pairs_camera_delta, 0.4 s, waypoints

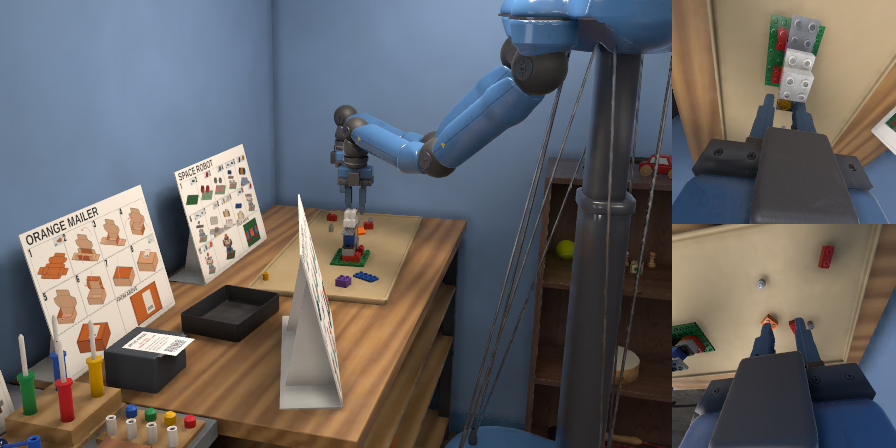R 30 -116 2381, 0 96 28, 18 -28 94, 30. L 55 -43 2125, 0 96 28, -98 -5 18, 27. Base. Camera 706, 0 -96 -28

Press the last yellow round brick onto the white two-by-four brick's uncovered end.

R: position x=+0 y=+0 z=+0 rotation rx=+0.2 ry=+0.0 rz=+0.2 | L: position x=-7 y=-24 z=-14 rotation rx=+0.5 ry=+0.0 rz=+0.1 | base forward=+0 left=+0 turn_left=+0.0
